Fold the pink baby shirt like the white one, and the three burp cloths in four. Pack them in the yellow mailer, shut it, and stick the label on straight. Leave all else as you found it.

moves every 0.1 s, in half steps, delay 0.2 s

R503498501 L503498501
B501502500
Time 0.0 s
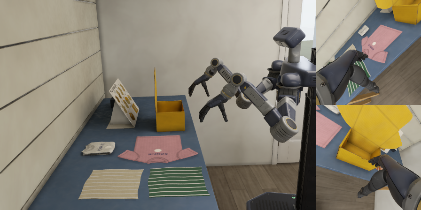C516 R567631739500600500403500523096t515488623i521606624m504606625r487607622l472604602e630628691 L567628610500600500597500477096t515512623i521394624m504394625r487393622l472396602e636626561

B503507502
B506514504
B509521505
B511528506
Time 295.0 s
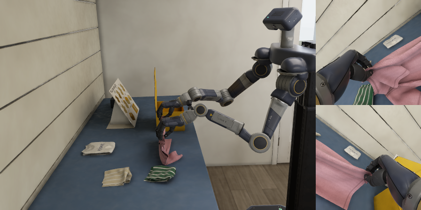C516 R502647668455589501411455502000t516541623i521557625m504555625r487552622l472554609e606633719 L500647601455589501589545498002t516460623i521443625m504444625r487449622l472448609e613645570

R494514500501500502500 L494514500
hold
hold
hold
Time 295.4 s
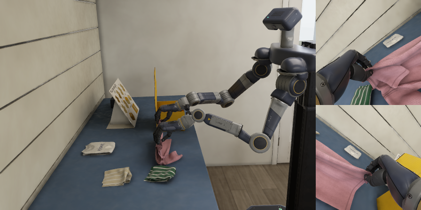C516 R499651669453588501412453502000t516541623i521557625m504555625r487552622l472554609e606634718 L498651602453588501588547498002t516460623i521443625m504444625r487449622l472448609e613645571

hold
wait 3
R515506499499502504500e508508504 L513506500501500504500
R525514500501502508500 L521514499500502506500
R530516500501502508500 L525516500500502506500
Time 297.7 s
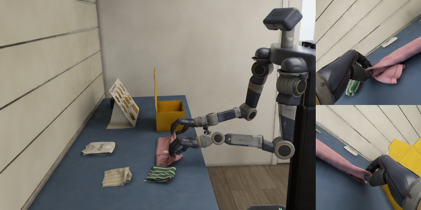C516 R521670668432573505427432506000t516542623i521557625m504555625r487552622l472554609e641654708 L516669601434575506575566494001t516460623i521443626m504444625r487450622l472448609e645657579

R525522500501502508500 L522520501501502508500
R523514500501502508500 L521512499
R521506499500500506500 L518504498501500504500
R519504500500500506500 L517500500500500506500
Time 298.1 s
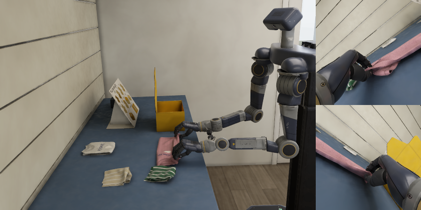C516 R526674668428569507432427506000t516542623i521557625m504555625r487552622l472554609e649656703 L520673601431572507571570493001t516460623i521443626m504444625r487450622l472448609e651657582

R519502500500500506500 L517502500
R519502500500500506500 L518504502501500504500
R517502500500500506500 L517502500501500504500
R513502500
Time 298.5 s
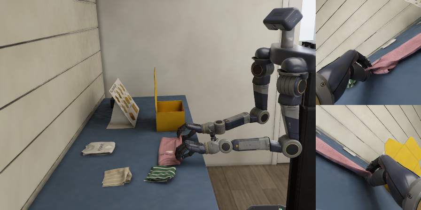C516 R529675668425565507435424506000t516542623i521557625m504555625r487552622l472554609e657657695 L523674602428569507569572494001t516460623i521443626m504444625r487450622l472448609e655657585

L504496499501500502500
L502498499
hold
hold
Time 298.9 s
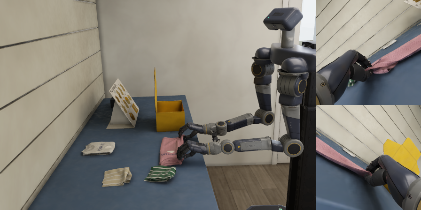C516 R531675668424564507436423506000t516542623i521557625m504555625r487552622l472554609e660657690 L524673601427568507568573494001t516460623i521443626m504444625r487450622l472448609e656657586

hold
R504496501t500506498i500494498 L504496501t500491497
R504494501t499500500i500498499m500502500r500505500l500504500 L504494501t500497499i500503499m500500499r500495500l500495500
R506494500t499493501i500503500m500505500r500508499l500506500 L506494498t499505501i500497500m500496500r500490500l500492500
R506496500t499491502i500504501m500506501r500508499l500509500 L506494498t499507501i500496500m500495500r500490500l499491500
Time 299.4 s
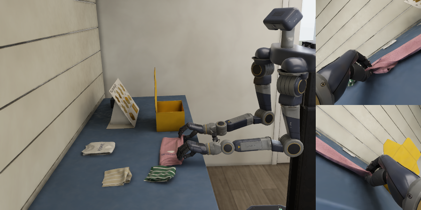C516 R531675668424564507436423506000t516542623i521557625m504555625r487552622l472554609e660657690 L524673602427568507568573494002t516460623i521443626m504444625r487449622l472448609e656657586

R506494500t499488502i500508501m500507501r500509500 L506494500t499511501i500492500m501492500r500491500l500492500
R506494500t500493501i500505500m500504501l500506500 L506494500t500506500i500496500m500497500r500496500
R506494500t500494500i500506500m500505500r500507500l500507500 L508494497t500507500i500494500m500495500r500494500l501492500
R506494500t500498500i500502500m500502500r500502500l500504500 L508494497t500503500i500498500l501495500
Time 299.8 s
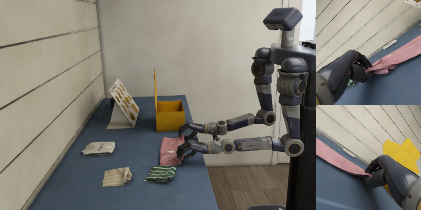C516 R532674668424564507436423506016t515531625i521563626m504563625r487562621l472563609e662657687 L525672602427568506568573495017t515469624i521437626m504437625r487438622l472437609e657657586

Rt500495500i500505500m500505500r500505500l500506500 L506494500t500505500i500495500m500494500r500494500l500493500
R504496501t500497500i500502500m500503500r500503500l500503500 L506496500i500497500m500496500l500496500
R506494500t500495500i500505500m500505500r500505500l500505500 L506496498t500505500i500495500m500495500r500495500l500495500
R506494500 L504496499t500503500m500497500
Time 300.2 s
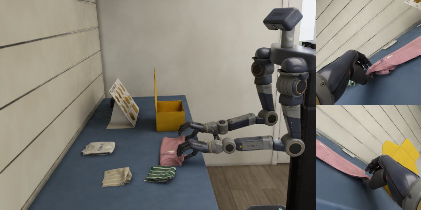C516 R532673668424564507436423506026t515526625i521567626m504567626r487568621l472570609e663657685 L526671601427568506568573495026t515474624i521432626m504432625r487432622l472430609e658657587

L504496499
R503500501501500497500 L504496499500502500500
R506500500501500491500 L507498502498502494500
R513500500499500484500e516488435 L509498501497502486500
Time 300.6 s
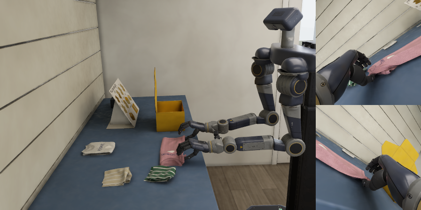C516 R533672668424565507436424506033t515523625i521571626m504571626r487572621l472573609e664656684 L527671601427568507568573494034t515477624i521429626m504428625r487428622l473426609e659657587

R513494500499500484500e513484428 L511498496499500484500
R511492501499500485500e503490459 L511496496499500484500
R508496499499500485500e496502512 L511498501499500484500
R511500501498500482500e488512553 L511498501499500484500
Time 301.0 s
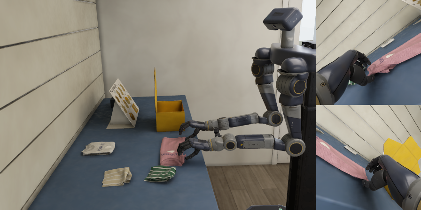C516 R535672667431572507428431507034t515523625i521571626m504571626r487572621l472573609e667654672 L529671601434575506575566493034t515477624i521428626m504428625r487428622l473426609e659657587

R513500500499500477500 L513500500498500482500
R514502497498500475500 L515502499499500477500
R515504499497500473500e457512589 L515502499499500477500
R515504499497498473500e442506607 L513502500497500478500
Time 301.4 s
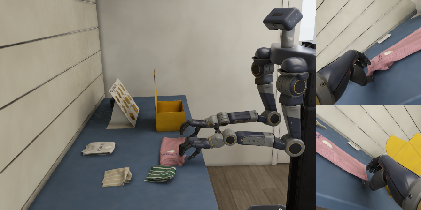C516 R538673667443582506418443508034t515522625i521571626m504571626r487572621l472573609e663656684 L531672601445584505583555492034t515477624i521428626m504428625r487428622l473426609e657657586

R515506501497500473500e435496599 L513504500496500476500e473502482
R512504498497500473500 L513504500498500475500
R513504500497500473500 L513508494497498473500
R512504498499500477500 L513508500499500479500
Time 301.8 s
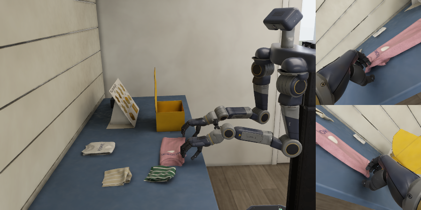C516 R541675667460592504409460509034t515522625i521571626m504571626r487572621l472573609e650656704 L534673601460592504591540492034t515477624i521428626m504428625r487428622l473426609e652657583

R515502499500500487500 L515504499501502489500
R517500500 L516498499
R519498500 L518498498
R516492499500500500500t500498500i500502500m500502500r500502500l500502500 L516494499499500498500t500502500i500498500m500498500r500498500l500498500
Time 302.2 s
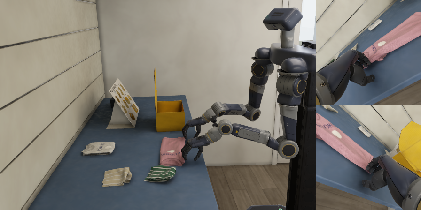C516 R544676667473596503404473509034t515522625i521571626m504571626r487572621l472573609e646656706 L537674600472596503596528491034t515477624i521428626m504428625r487428622l473426609e650657582

R510478499499500496500 L510478499498500494500
R504464501499500492500t500496500i500503500m500504500r500504500l500504500 L506462500497500492500t500504500i500497500m500497500r500497500l500496500
R504456501499500490500 L504456501499500492500
R504456501499500490500t500496500i500504500m500504500r500504500l500504500 L504456501499500492500t500504500i500496500m500496500r500496500l500496500
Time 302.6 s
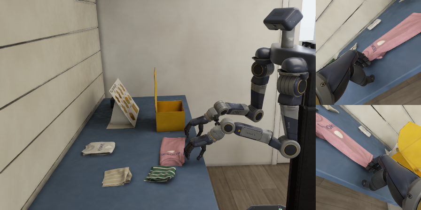C516 R547672666474597502404474509037t515521625i521573626m504573626r487573621l472575609e644655708 L540671600475597502596525491037t515479624i521427626m504427625r487426622l472424609e648657581

R506456500499500492500 L504454501499500490500i500497500
R506454500499500492500t500496500i500504500m500504500r500504500l500504500e445478523 L504454501499500490500t500504500i500496500m500496500r500496500l500497500
R504456501499500490500 L506456498499500492500
R504462499499500492500 L504462499499500492500
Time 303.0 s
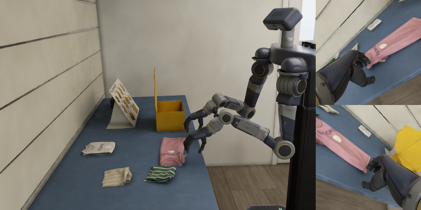C516 R548663666481598502402481509045t515517625i521577626m504577626r487578621l472579609e633651713 L541662600481598502598519491045t515483624i521423626m504423625r487422622l472420609e639656576

R504478499 L503478501l500499500
hold
hold
L487498511501500497500t500498500i500502500m500502500r500502500l500502500
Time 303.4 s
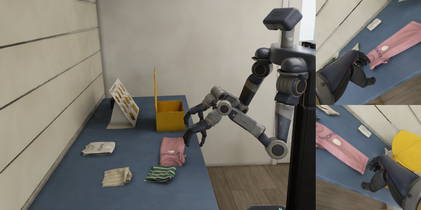C516 R548657666486599501401486509049t515515625i521579626m504580626r487580621l472582610e627649714 L542656600486599501599514491049t515485624i521421626m504421625r487420622l472418609e634654574

L472500522501500496500t500489500i500510500m500510500r500510500l500510500
L465502527499500496500t500488500i500512500m500512500r500512500l500512500
L464504525499500496500t500489500i500513500m500512500r500513500l500512500
L464506525501500496500t500490500i500506500m500505500r500506500l500505500
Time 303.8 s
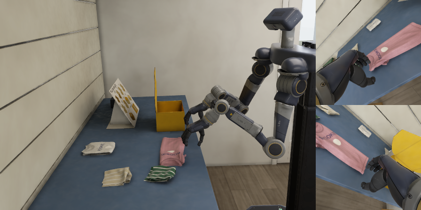C516 R548657666486599501401486509050t515515625i521579626m504580626r487580621l472582610e627649714 L538656603488599501599512491038t515480624i521427626m504426625r487426622l472424609e626652573

L466508524501500496500t500497500i500506500m500505500r500506500l500505500
L468510524501500496500t500497500m500504500l500504500
L468512524501500496500i500503499m500501499
L468516524499500496500t501494498i500504498m500502499e464480500
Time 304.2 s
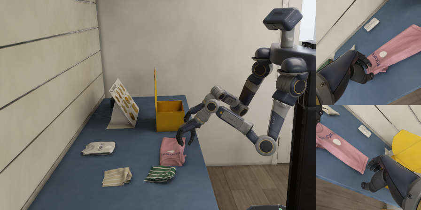C516 R548657666486599501401486509050t515515625i521579626m504580626r487580621l472582610e627649714 L530658608492600501599508491019t515470624i521437626m504436625r487436622l472433609e617648573

L467518522499500496500t500499500i500501500m500501500
L470522519501500496500t501495499i500502500m500502500
L472524518501500496500t501493498i500504499m500503499
L474528517499500496500t500502500i500499500m500499500
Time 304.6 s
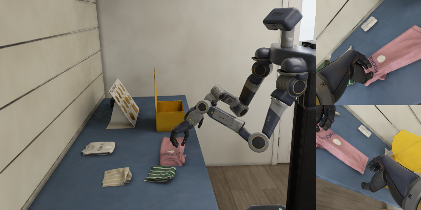C516 R548657666486599501401486509050t515515625i521579626m504580626r487580621l472582610e627649714 L522662613496600500599504491013t515467624i521440625m504438625r487438622l472436609e610644573

L474530515498500494500t499504502i500497501m500500501
L468532511499500490500t499505502m500499501
L464530506499500485500
L478524503501500489500
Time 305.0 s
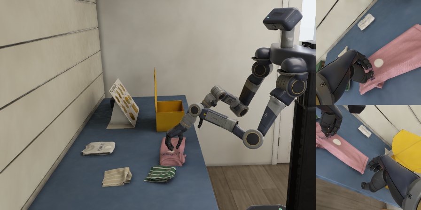C516 R548657666486599501401486509050t515515625i521579626m504580626r487580621l472582610e627649714 L516668617502600500600498491013t515467624i521439625m504438625r487438622l472436609e604640576

L494516502
L504514499
L504514499
hold
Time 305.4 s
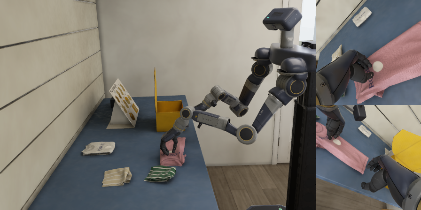C516 R548657666486599501401486509050t515515625i521579626m504580626r487580621l472582610e627649714 L512674618508600500599492491014t515468624i521439626m504439625r487438622l472436609e601638577

Lt500503500i500497500m500497500r500497500l500497500
L506500500
L508500499501500502500t500503500i500496500m500496500l500497500
L508498499499500504500t500504500i500495500m500494500r500497500l500497500
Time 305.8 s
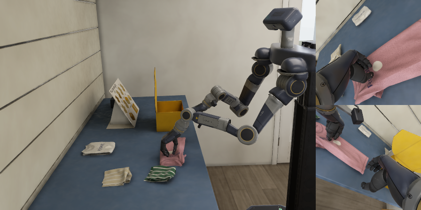C516 R548657666486599501401486509050t515515625i521579626m504580626r487580621l472582610e627649714 L512675617508600500599492491016t515469624i521438625m504438625r487437622l472435609e602639577

L508498499t500504500i500495500m501494500r500497500l500497500
L508500499501500502500t500505500i500494500m501492500r500495500l500496500
L508500497t500505500i500497500l500496500
L508498497501500502500t500507500i500495500m500492501r500495500l500495500
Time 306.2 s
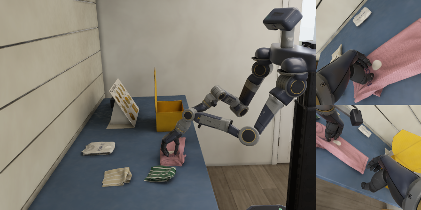C516 R548657666486599501401486509050t515515625i521579626m504580626r487580621l472582610e627649714 L513675617506600499599494491025t515472624i521432625m504432625r487433622l472431609e604640577

L508498499t501508500i500495500m500493501r500496500l500496500
L508500499t501509500i500495500m500492501r501495500l500495500
L508500499t501508500
Lt500505500i500499500m499497500
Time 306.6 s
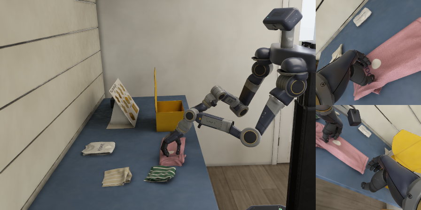C516 R548657666486599501401486509050t515515625i521579626m504580626r487580621l472582610e627649714 L515675617505600500599495491039t515480624i521427625m505424625r487427622l472425609e605641577

hold
Lt500496500i500502500m499500500r500504500l500504500
Lt500490499i500504500m500502500
L502500499501500502500t500485498i500506499m500503500
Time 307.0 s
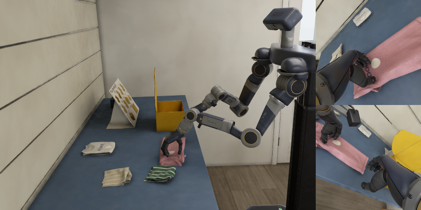C516 R548657666486599501401486509050t515515625i521579626m504580626r487580621l472582610e627649714 L515675617505600500599495491044t515483624i521426625m504422625r488425622l472423609e606642576

Lt500487498i500506499m500504500r500502500l501502500
Lt500494499r500503500l501503500
Lt500500501m500503500r500504500l500504500
Lt500503501
